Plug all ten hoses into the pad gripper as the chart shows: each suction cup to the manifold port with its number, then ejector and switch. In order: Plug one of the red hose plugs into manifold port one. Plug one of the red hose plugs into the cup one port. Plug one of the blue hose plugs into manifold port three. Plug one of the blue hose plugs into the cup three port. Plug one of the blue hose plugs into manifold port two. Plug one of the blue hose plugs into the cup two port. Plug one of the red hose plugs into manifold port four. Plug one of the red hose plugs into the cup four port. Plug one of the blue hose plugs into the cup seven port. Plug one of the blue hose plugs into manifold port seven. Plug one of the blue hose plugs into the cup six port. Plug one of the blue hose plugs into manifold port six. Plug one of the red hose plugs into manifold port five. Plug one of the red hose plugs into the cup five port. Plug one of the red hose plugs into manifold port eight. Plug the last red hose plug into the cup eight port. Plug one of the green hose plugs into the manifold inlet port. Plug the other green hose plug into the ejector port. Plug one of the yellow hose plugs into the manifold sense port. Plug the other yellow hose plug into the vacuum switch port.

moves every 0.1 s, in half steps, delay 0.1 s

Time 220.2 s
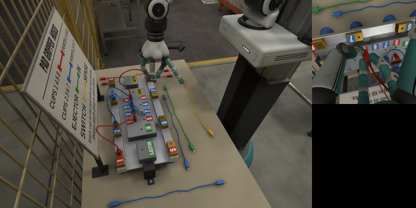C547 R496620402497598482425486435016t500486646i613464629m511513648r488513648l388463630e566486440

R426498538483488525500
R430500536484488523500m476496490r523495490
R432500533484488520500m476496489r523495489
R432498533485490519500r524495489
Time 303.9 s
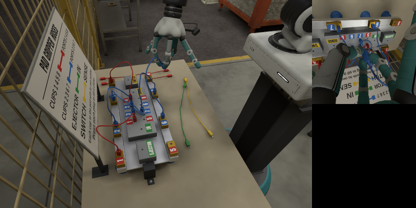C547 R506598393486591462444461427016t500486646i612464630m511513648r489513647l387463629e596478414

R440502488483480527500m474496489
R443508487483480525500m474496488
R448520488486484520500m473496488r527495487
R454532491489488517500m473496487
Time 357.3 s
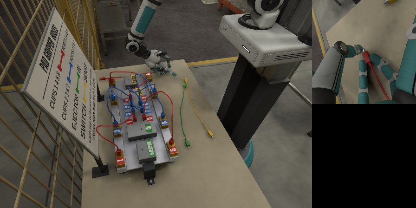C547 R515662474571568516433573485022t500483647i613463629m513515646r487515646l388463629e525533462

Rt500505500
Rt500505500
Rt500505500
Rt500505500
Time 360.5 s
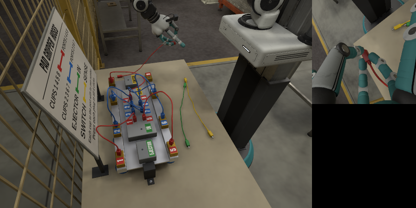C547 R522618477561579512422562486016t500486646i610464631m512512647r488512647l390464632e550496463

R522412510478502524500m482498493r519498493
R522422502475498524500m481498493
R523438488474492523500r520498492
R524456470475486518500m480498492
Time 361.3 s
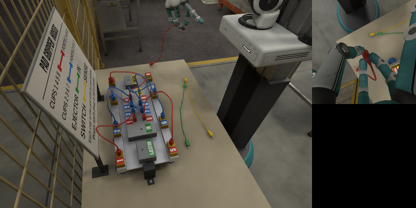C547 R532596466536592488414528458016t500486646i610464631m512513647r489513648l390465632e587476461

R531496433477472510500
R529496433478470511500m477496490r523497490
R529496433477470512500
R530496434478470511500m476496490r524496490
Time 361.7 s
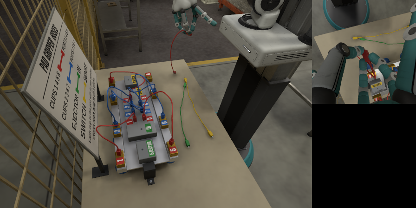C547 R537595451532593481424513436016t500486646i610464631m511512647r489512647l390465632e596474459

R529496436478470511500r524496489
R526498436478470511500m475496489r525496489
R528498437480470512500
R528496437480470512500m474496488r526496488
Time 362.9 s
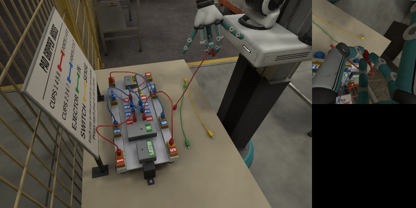C547 R554594409529588463485466407016t500486646i610464631m511512647r489512647l390465632e610474458

R473516476478488508500m471495485r529495485
R444524496479500506500m470495485r530495485
R419532511480508509500
R404534517481510513500m470494484r530495484
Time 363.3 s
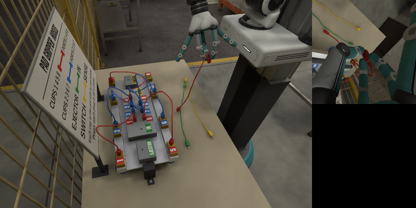C547 R546598404526584452494452413016t500486646i611464631m511512647r489512647l390465632e601474455

R398534518482508516500m469494484r531495484
R396530516482506522500
R393526514485504524500
R393524511489504527500m468494483r532495483
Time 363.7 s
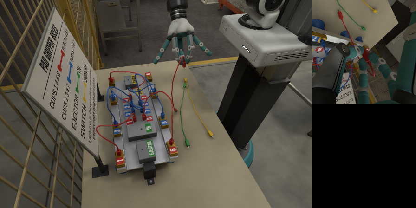C547 R524605407513579440497440420015t500486646i611464631m511512647r489512647l390465632e583477454

R393522505490502525500
R393522501494500521500m467494483r533494483
R396524495497500516500m467494482
R398530492498502512500r533494482
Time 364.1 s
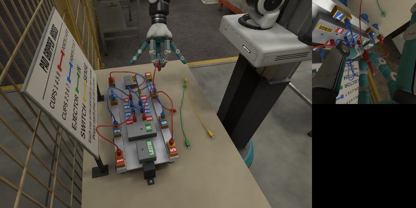C547 R500611408501577436506436424015t500486646i611464631m511512647r489512647l390465632e567484454

R411542489499500507500m466494482r534494482
R428558490499500502500m466494481
R452572492500502497500r534494481
R477582494501502493500m465494481r535494481
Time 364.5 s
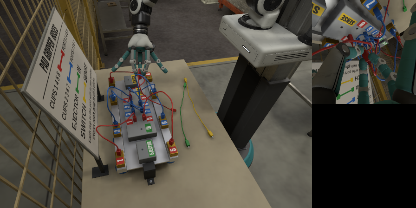C547 R482621406499576435509435424015t500486646i611464631m511512647r489512647l390465632e551495453

R493574489502500491500
R503554484501500493500m464494480r535494480
R506528479r536494480
R509510476501502498500
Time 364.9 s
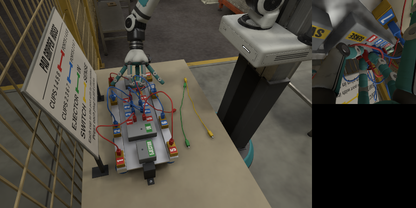C547 R480636403503576435505435424015t500486646i611464631m511512647r489512647l390465632e540506451

R508498481m463494479
R506496487500500500500r537494479
R503496493
hold
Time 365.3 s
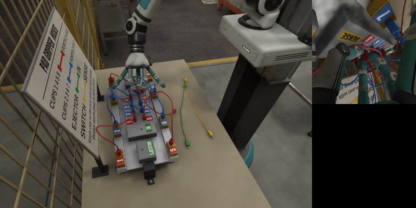C547 R482636399504577436504436423015t500486646i611464631m511511647r489511647l390465632e540507448

hold
Rm463494478
Rr537494478
Rm462493478
R502500501
R502504501497500500500r537494478
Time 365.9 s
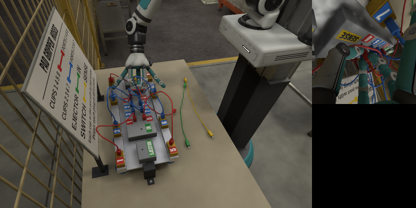C547 R482636399504577436504436424014t500486646i611464631m511511647r489511647l390465632e540507448

R501508498494500501500
R503508500494500501500r538494478
R502508501
R503508503
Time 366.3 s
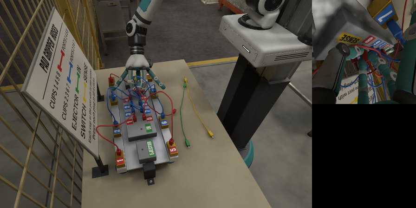C547 R481637398503575434505434425014t500486646i611464631m511510647r489510647l390465632e539508448

R503510503
R503510503t500500501
R503510503
R502510501
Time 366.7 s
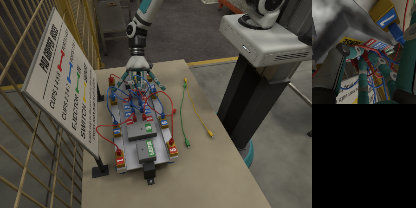C547 R482639398503574433505433426014t500486646i611464631m511511647r489511647l390465632e538509448

hold
Rr538493478
Rm462493478
hold
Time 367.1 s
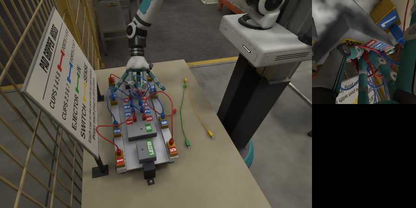C547 R481639398503574433505433426014t500486647i611464631m511511647r489511647l390465632e538510448

R504508501t500500499m462493477
R506512499
R506516499
R507520498
R507522498m462492477
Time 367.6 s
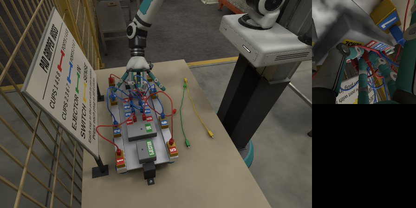C547 R482640398503574433505433426014t500486646i611464631m511511647r489511647l390465632e537510448

R507520498
R506518499t500495503
R506518502t500494503
R504514501t500493504
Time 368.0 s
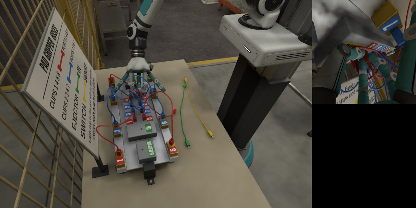C547 R482641398503574433505433426012t500490644i611464631m511511647r489511647l390465632e537511448

R506504499t500492504m462491476r539492477
R506500499t500491505
Rt500491504r539492477
Rt500491504
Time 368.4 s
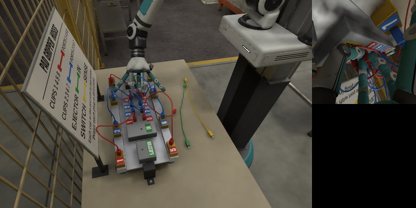C547 R482641398503574433505433426012t500488645i611464631m511511647r489510647l390465632e537510448

R504504501t500491505
Rt500490505
Rt500496502i502499498m485498495r515498495l498499497
R502502501t500498501i501500499m493499498r507499498l498499498
Rt500499501m496499499r505499499l499499499
hold
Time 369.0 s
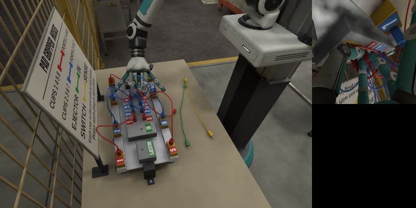C547 R482640398503575433505433426013t500488645i611464631m512511647r488511647l391465632e537510448

Rt500498501m496500499r504500499l498499498
Rt500494501i504499497m498503499r502503499
Rt500490501m500506499r499506499l498500498
Rt500489501i503499497m501507499r499507499l497499497
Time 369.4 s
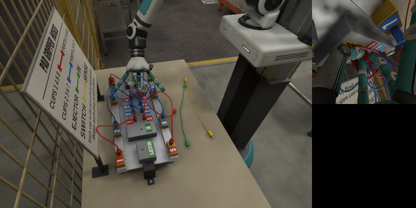C547 R482641398503575433505433426015t500488645i611464631m513512647r487512647l390464631e537510448

Rt500487503m501508500r499508500
Rt500486504m500508501r500506500
Rt500485505m500508501r500505500
Rt500484505m500508501
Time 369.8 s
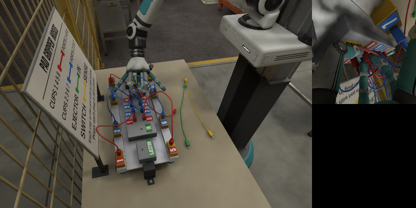C547 R482640398503575434505433425023t500485643i613464629m513515645r486518646l389464630e537510448

Rt500483506
Rt500482506m501508502r500503500
R503502503t500478506m503510502r498505500
R503500503t500476507m504511503r498506500
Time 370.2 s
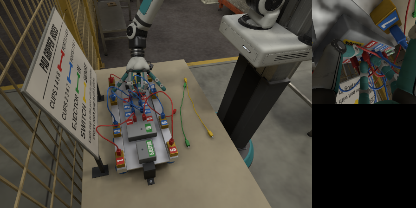C547 R482640398503575434505434425026t500483643i613464629m512518645r487519646l388464630e538510448

R503494503t500475507m505510503r497506501
R503486503t500475508m506511504
R502472507t500490504i499500501m504504502r498502501l499500499
R503456513t500499501i498500502m503500501r499500501l500501500
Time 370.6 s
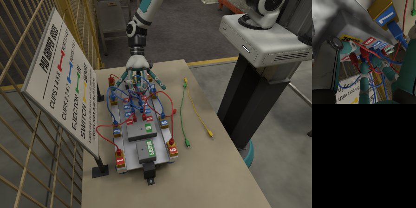C547 R482637398503575434505434425038t500471647i613464629m513522646r485523646l388464630e539509448

R502442517t500506498
R502432523m501500500
R501432527l499499498
R499434530t500500501i502500498m500500501r500499500l496498496
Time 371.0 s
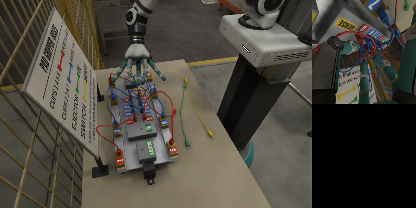C547 R482625402503575434505434425037t500474646i611464631m515521646r484522647l391465633e544502450

R500450523t500499500i502500498m500500501l496498496
R501474511t500499500i501500499l496499497
Rt500501500i503499497l496499496
hold
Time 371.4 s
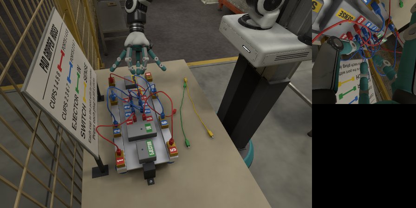C547 R482617405503575434505433425037t500473646i610465632m516521647r484522646l390464632e549496453

Rt500501500l498499498
R502496501501502498500t500497500m501502500r499502500
R502490501503506497500
R502480501507510495500
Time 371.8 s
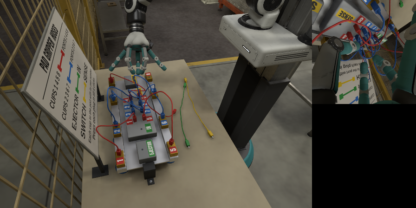C547 R481617405503575434503434425038t500473646i611464631m516522647r484522646l387463629e550496453

R502470501512516492500
R503460500516520490500
R503454500517526488500
R503450500517528488500
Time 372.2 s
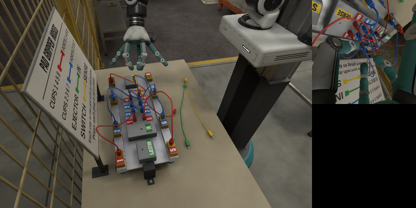C547 R481610405500581441489441420041t500471646i612464631m517523647r483523647l387463629e555492452

R503450500519530490500
R507454498518532491500
R513456497516532493500
R521462496515532491500
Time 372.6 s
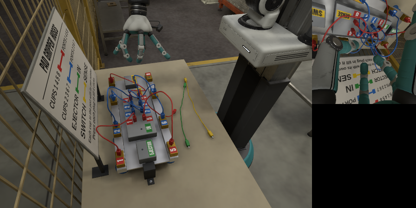C547 R482601405494588452466453418041t500471646i612464630m517523647r483523647l387463629e565485450

R531468494515534491500
R539480490513534493500
R544488487513532493500
R546498488512532492500
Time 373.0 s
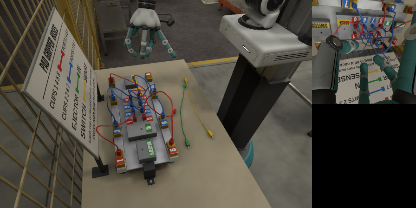C547 R488595403489593464444464425041t500471646i612464630m517523647r483523647l387463629e575480449

R544506490512534492500
R540516492512534492500
R538524492512534492500
R531532494511534493500
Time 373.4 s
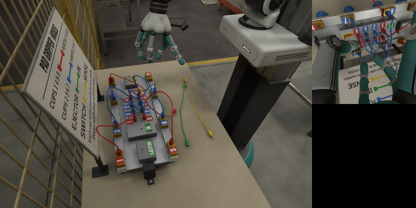C547 R497598401487596476425475438041t500471646i612464630m517523647r483523647l387463629e582478447

R528538494509536495500
R526540493509536495500
R528542494510536498500
R527542496508534499500
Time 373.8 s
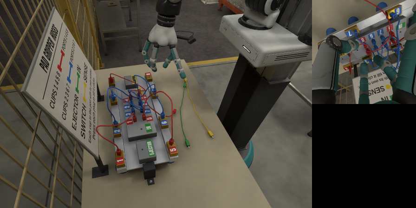C547 R503606399486598487411482458041t500471646i612464630m517523647r483523647l387463629e581479444

R527542496506534499500
R528542494506534499500
R528542494506534502500
R528542494505534504500
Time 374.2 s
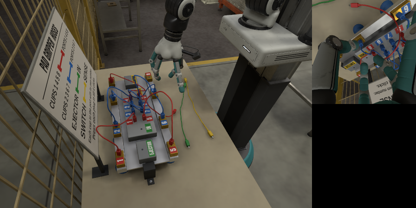C547 R508616397484599496403484481041t500471646i612464630m517523647r483523647l387463629e578481439

R528542494502534504500
R528542497500534503500
R527542496500532503500
R527542496499532504500
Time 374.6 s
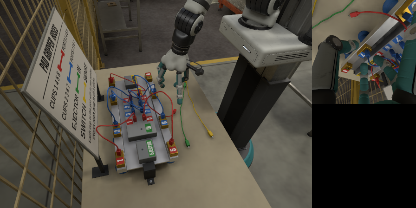C547 R514625396482598502402481505041t500471646i612464630m517523647r483523647l387463629e576483434

R528542494498532506500
R528544494497530503500
R528548494497528503500
R527556496499522502500
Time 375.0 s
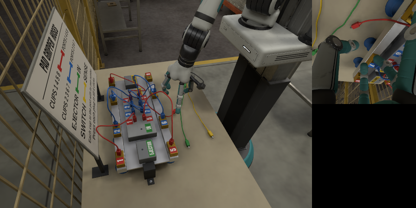C547 R519635394480598506406479527041t500471646i612464630m517523647r483523647l387463629e573487427

R524566496500514500500
R517572498
R510570500498502499500
R506558502
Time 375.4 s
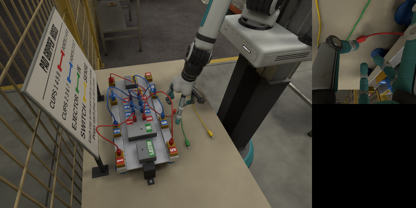C547 R523650393480598508409479535041t500471646i612464630m517523647r483523647l387463629e567494419

R503540503500500500500
R502522501
hold
hold
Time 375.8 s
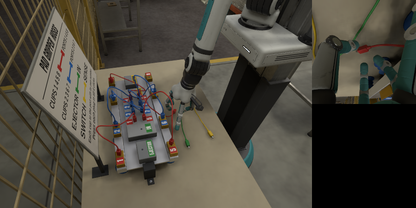C547 R523658393480598508409479536041t500471646i612464630m517523647r483523647l387463629e562501414

hold
R502498504
R502500504
R499510504
R498522506
R497526507
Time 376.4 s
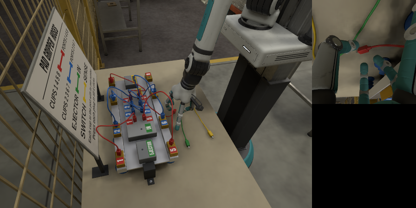C547 R523659393480598508409479536041t500471646i612464630m517523647r483523647l387463629e561502413

R496522505498500499500
R497514503
R497510503t500498501i501499499m499498500r501499500
Rm497495499r503496500
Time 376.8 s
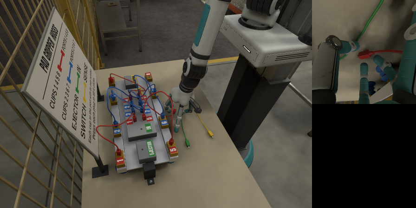C547 R523663394481598507409480536040t500473645i612464630m517523647r483523647l387463629e558505412

R495508503m497495500
Rt500496502i501500499m497496500r503496500
Rm497496500r503496500
Rt500496502m497496500r503496500
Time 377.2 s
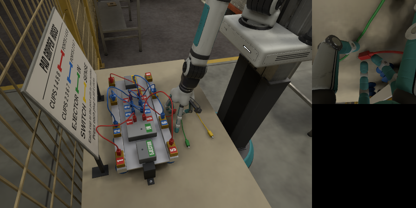C547 R523663394482598506409481536034t500473644i612463630m514519647r486520647l387463629e558505412

Rm497496500r503496500
Rt500495502m497496500r503495500
Rm496495500r503495500
Rm496495500r503495500
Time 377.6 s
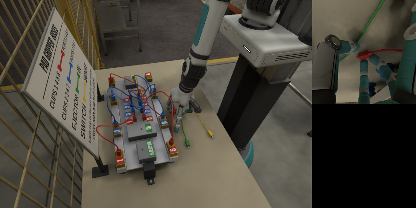C547 R523663394482598506409481536027t500473644i611464631m511514647r489516647l387463629e558505412

Rt500495503m496495500r503495500
Rm496495499r504495499
Rm496495499r504495499
Rm495494502r504495500
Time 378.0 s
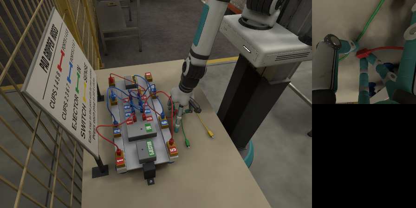C547 R523663394482598506409481536019t500472644i611464631m507509647r492510647l387463629e558505412

Rm495494502r504495501
Rm494493498r506494501
Rr507493499
hold
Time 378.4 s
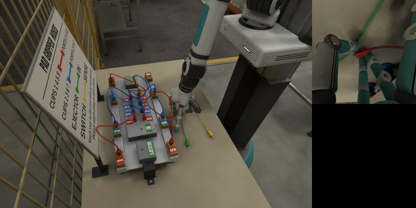C547 R523663394482598506409481536013t500472644i611464631m506504650r493506650l387463629e558505412

Rt500498502m495498499r506496497
Rt500501500i499500500m493497497r507494495l502501502
Rt500495503i502499498m494500499r505497498l501500500
Rt500496502m495501499r504499499
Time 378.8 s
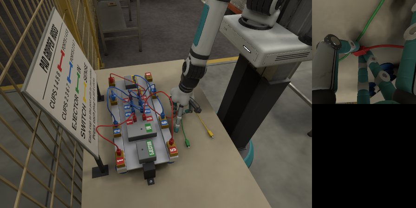C547 R523663394482598506409481536010t500472644i610464632m506500649r495502649l387463629e558505412

Rt500500501i502499498m493500498r507498498l501500501
Rt500504500i498501502m491497496r509495495l504501504
Rt500505499i494502506m490496495r511493494l506502505
Rt500505499i493503506m490496496l506502505
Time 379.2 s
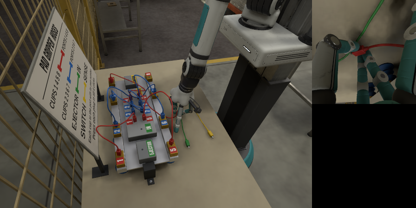C547 R523663394482598506409481536010t500473644i610464632m505498648r494500649l389464631e558505412

Rt500506499i493502505r510495495l506502505
Ri494502505l506502505
Rt500505499i494502504l506502504
Ri494502504l506502504
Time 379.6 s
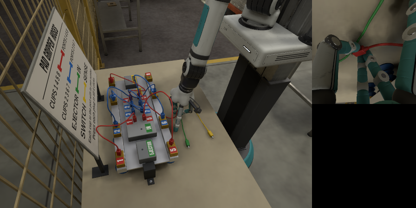C547 R523664394482598506409481536009t500474643i602467638m506498648r495500649l396466637e558505412

Ri497501502l504502503
Ri497501502l506502503
Rl504502502
hold
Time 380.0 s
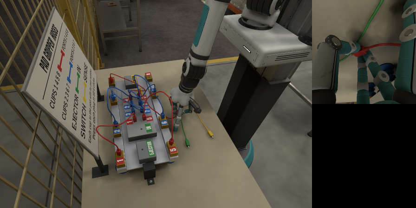C547 R523664394482598507409481536008t500475643i597468642m506499648r495500649l403468641e558506412

Rl504501502
Rl505501502
hold
Rl503501501
hold
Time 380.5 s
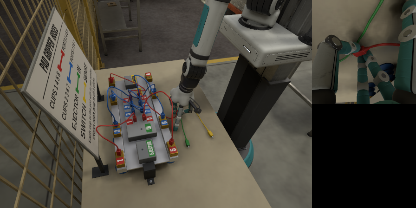C547 R523664394482598507409481536008t500475643i596469642m506499648r495500649l411471645e558506412

hold
R496498502
R497492503500502503500
R503480503500508503500
R509468502499514502500
